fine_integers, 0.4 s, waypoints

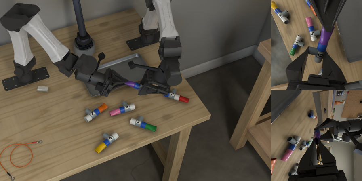R 345 46 926, 49 79 -36, 1 41 91, 11. L 392 96 905, -5 -37 -93, -86 49 -15, 45. Camera 1245 -395 2139, -54 30 -78, 44 90 4
34517,4608,92601,4001,22567,14592,1140,39214,9627,90458,14082,-25131,4404,4522

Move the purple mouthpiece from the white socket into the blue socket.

34338,4685,92601,4860,22706,15026,662,39036,9703,90458,14080,-25132,4403,4036
